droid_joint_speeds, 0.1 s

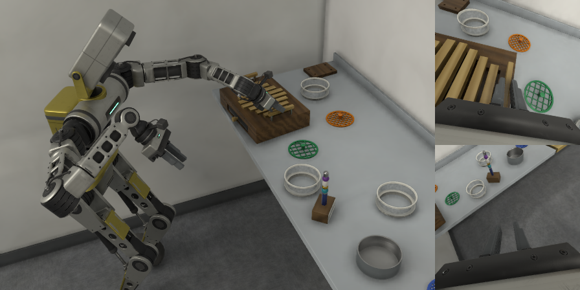R joints 101 67 -69 128 -102 88 55, 438 -241 250, 67 6 -74, 9 -100 0, 26. L joints 85 30 -80 71 -141 85 78, 663 278 122, 56 44 -70, 62 -78 1, 13. Torso joints 366. Base. Camera 906 -1292 1174, -25 75 -61, 96 25 -8

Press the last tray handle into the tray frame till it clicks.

[0.00, -0.01, 0.00, -0.01, 0.00, 0.00, 0.00, 0.76, 0.00, -0.01, 0.00, -0.03, 0.00, -0.02, -0.02, 1.00, -0.001, -0.003, 0.000, 0.00]
